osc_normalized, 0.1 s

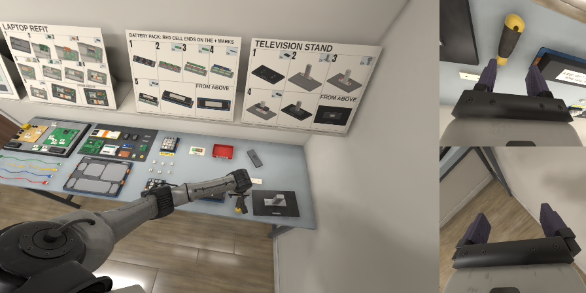R 171 -311 119, 77 2 -63, -1 -100 -4, 94. L 486 158 78, 0 1 -100, -61 79 1, 56. Base. Head 40 56. Camera 215 46 912, 43 36 -83, 64 -77 0

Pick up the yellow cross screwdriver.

[0.000, 0.000, 0.000, 0.000, 0.000, 0.000, -1.00, 0.019, -0.027, -0.005, 0.005, 0.004, -0.082, -0.18, 0.000, 0.000, 0.000, 0.000, 0.000]
